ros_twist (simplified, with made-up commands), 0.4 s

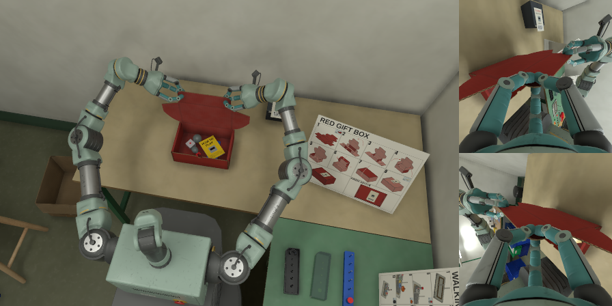R 655 -93 1053, 15 82 -56, -31 -50 -81, 0, tips 0 -8 146, 4 3 146, -10 5 147. L 656 90 1053, 14 -82 -56, 31 -50 81, 0, tips 0 5 146, 5 -5 146, -11 -6 145. Base. Camera -173 -234 2163, 47 8 -88, 16 -99 0

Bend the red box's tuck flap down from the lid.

right_twist: {linear: {x: -0.006, y: 0.000, z: -0.001}, angular: {x: 0.00, y: 0.00, z: 0.00}}
right_gripper: {position: 0.009}
right_thumb: {thumb_x: 0.000, thumb_y: 0.000, thumb_z: 0.000}
right_index: {index_x: 0.000, index_y: 0.000, index_z: 0.000}
right_middle: {middle_x: 0.000, middle_y: 0.000, middle_z: 0.000}
left_twist: {linear: {x: -0.005, y: 0.000, z: -0.001}, angular: {x: 0.00, y: 0.00, z: 0.00}}
left_gripper: {position: 0.006}
left_thumb: {thumb_x: 0.000, thumb_y: 0.000, thumb_z: 0.000}
left_index: {index_x: 0.000, index_y: 0.000, index_z: 0.000}
left_middle: {middle_x: 0.000, middle_y: 0.000, middle_z: 0.000}
cmd_vel: {linear: {x: 0.000, y: 0.000}, angular: {z: 0.000}}
